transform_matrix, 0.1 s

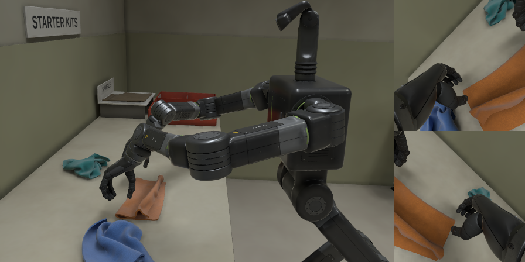R 544 -164 85, -6 1 -100, 100 -2 -6, 37, tips 15 21 124, 21 73 125, 4 74 125, -12 74 122, -27 76 109. L 573 57 76, -6 1 -100, -98 20 6, 38, tips 15 -21 124, 21 -73 125, 4 -73 125, -13 -74 122, -27 -76 109. Base. Camera 398 1085 602, -5 -96 -29, -100 4 4
right matrix: 0.019 0.998 -0.064 0.544 1.000 -0.019 0.007 -0.164 0.006 -0.065 -0.998 0.085; gripper: 0.037; thumb: 0.015 0.021 0.124; index: 0.021 0.073 0.125; middle: 0.004 0.074 0.125; ring: -0.012 0.074 0.122; little: -0.027 0.076 0.109
left matrix: -0.199 -0.978 -0.059 0.573 -0.980 0.199 0.011 0.057 0.001 0.060 -0.998 0.076; gripper: 0.038; thumb: 0.015 -0.021 0.124; index: 0.021 -0.073 0.125; middle: 0.004 -0.073 0.125; ring: -0.013 -0.074 0.122; little: -0.027 -0.076 0.109
base: 0.000 0.000 0.000

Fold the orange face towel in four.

right matrix: -0.010 0.998 -0.065 0.557 1.000 0.010 -0.003 -0.160 -0.003 -0.065 -0.998 0.065; gripper: 0.038; thumb: 0.015 0.020 0.124
left matrix: -0.206 -0.977 -0.057 0.580 -0.979 0.206 0.012 0.052 0.000 0.059 -0.998 0.057; thumb: 0.015 -0.020 0.124; ring: -0.013 -0.073 0.122
